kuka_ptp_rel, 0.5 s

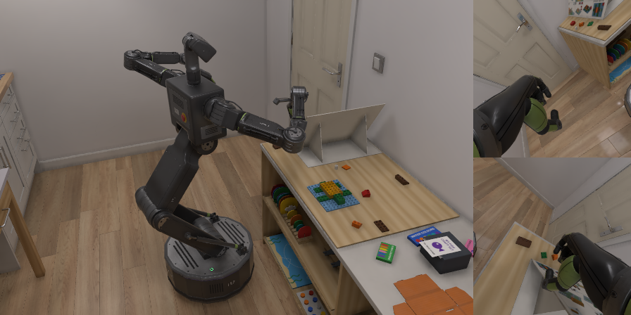R joints 65 56 -56 113 85 -70 -16, 459 -172 208, 11 -5 -99, 41 91 0, 22, tips 17 21 106, 17 72 107, 7 44 74, -10 40 66, -21 39 60. L joints 62 125 -67 129 116 -44 -24, 279 423 231, 1 1 -100, -92 39 -1, 18, tips 17 -24 106, 17 -70 108, 7 -44 74, -10 -40 66, -21 -39 59. Torso joints 391. Base. Camera -685 -1583 1118, 42 74 -52, 85 -52 -5

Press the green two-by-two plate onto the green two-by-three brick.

R: PTP_REL {A1 -1.09, A2 -21.06, A3 -9.90, A4 -13.80, A5 -40.21, A6 -6.44, A7 43.22}
R: GRIP(24.0)
L: GRIP(17.9)
